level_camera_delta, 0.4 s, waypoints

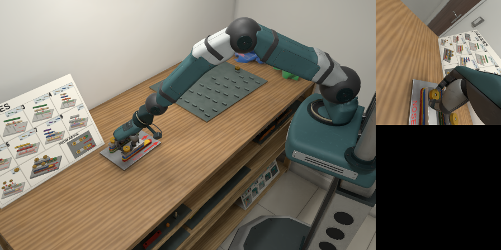R -200 859 894, -4 98 20, -98 0 -21, 10, tips 13 29 124, 15 64 125, 7 44 64. Base. Camera 924, 2 64 77, 100 -3 0

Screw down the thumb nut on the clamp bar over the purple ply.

R500500501478531499490t505521493i503480492m500501499 B500500500
